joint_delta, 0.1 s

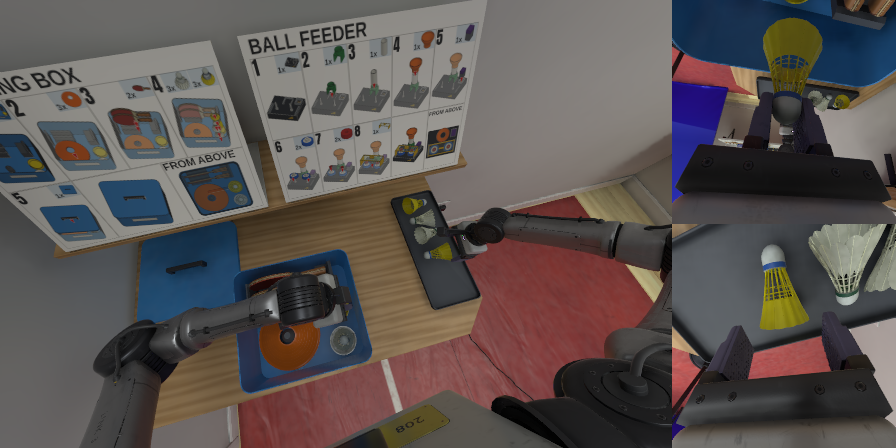R joints 30 77 -80 99 75 -39 127, 316 -472 885, 5 17 -99, 97 -24 0, 75. L joints 45 20 -81 128 51 -83 1, 271 -54 1061, -5 -42 -90, 99 -13 0, 25. Torso joints 528. Base. Head -21 67. Camera 215 -21 1654, 37 -14 -92, -35 -94 0

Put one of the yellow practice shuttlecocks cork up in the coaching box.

R488476497474488515515500 L471509477457470544466496
